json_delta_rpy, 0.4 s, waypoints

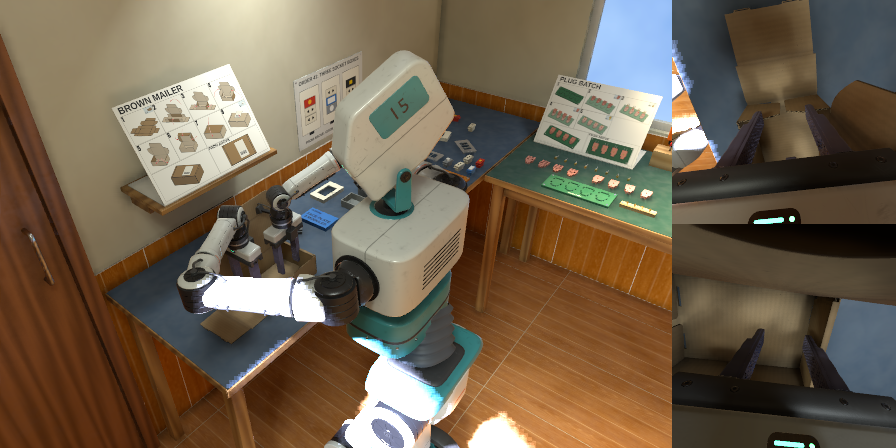R 495 -74 42, 0 -5 -100, 1 -100 5, 62. L 496 98 82, 1 -9 -100, 100 0 1, 67. Base. Camera -482 881 1167, 51 -63 -58, -79 -61 -4

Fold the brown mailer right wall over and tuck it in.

{"right": {"position": {"x": 0.5, "y": 6.9, "z": 0.4}, "rotation": {"roll": 4.3, "pitch": 0.5, "yaw": 0.0}, "grip": 0.32}, "left": {"position": {"x": -1.0, "y": 3.5, "z": -12.9}, "rotation": {"roll": 0.7, "pitch": 1.8, "yaw": -0.1}, "grip": 0.54}, "base": {"forward": -0.1, "left": 0.2, "turn_left": 0.0}}
